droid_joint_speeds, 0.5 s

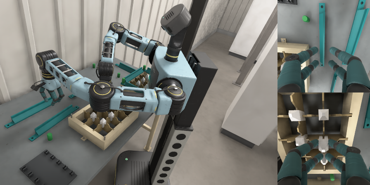R joints 106 12 -107 108 102 -73 126, 356 23 105, -1 -1 -100, 82 -57 0, 19, tips 19 -18 131, 19 17 131, -19 11 129, -19 -9 129. L joints 88 10 -78 50 -99 97 9, 600 86 150, 0 0 -100, 86 -50 0, 25, tips 19 20 131, 19 -20 131, -19 -20 131, -19 19 131. Torso joints 704. Base. Camera 302 798 760, -13 -81 -57, -98 4 17

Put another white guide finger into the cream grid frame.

[-0.08, -0.05, -0.06, -0.07, -0.04, 0.02, -0.02, 0.96, 0.000, -0.003, 0.001, 0.000, 0.006, 0.002, 0.000, 0.006, 0.001, 0.000, -0.008, 0.002, 0.00, 0.00, 0.00, 0.00, 0.00, 0.00, 0.00, 0.78, 0.000, 0.000, 0.000, 0.000, 0.000, 0.000, 0.000, 0.000, 0.000, 0.000, 0.000, 0.000, 0.000, 0.000, 0.000, 0.000]
